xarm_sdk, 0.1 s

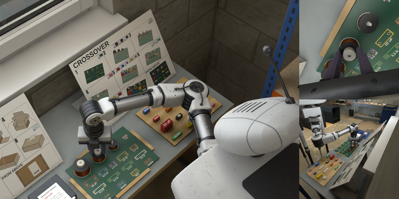R 672 156 821, 0 0 -100, -61 -79 0, 33. Base. Camera -130 546 2180, 50 -39 -77, -61 -79 0
arm.set_servo_cartesian([671.9, 156.4, 821.3, -179.9, -0.3, -37.4])
arm.set_gripper_position(253)
base.move(0.0, 0.0, 0.0)

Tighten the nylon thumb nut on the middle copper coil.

arm.set_servo_cartesian([672.0, 156.4, 821.2, -180.4, -0.1, -8.9])
